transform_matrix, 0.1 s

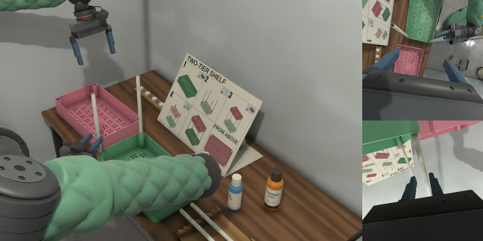R 528 368 880, 89 45 -2, -45 89 2, 32. L 619 458 1126, 0 -30 -95, -100 0 0, 110. Base. Camera -27 -769 1879, 51 62 -60, 78 -63 0
right matrix: -0.027 -0.453 0.891 0.528 0.010 0.891 0.454 0.368 -1.000 0.021 -0.020 0.880; gripper: 0.032
left matrix: 0.003 -1.000 0.002 0.619 -0.954 -0.004 -0.301 0.458 0.301 -0.001 -0.954 1.126; gripper: 0.110
base: 0.000 0.000 0.000

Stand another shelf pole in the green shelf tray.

right matrix: -0.158 -0.456 0.876 0.523 0.063 0.881 0.469 0.328 -0.985 0.130 -0.110 0.883
left matrix: 0.003 -1.000 0.001 0.619 -0.954 -0.004 -0.300 0.457 0.300 0.000 -0.954 1.127
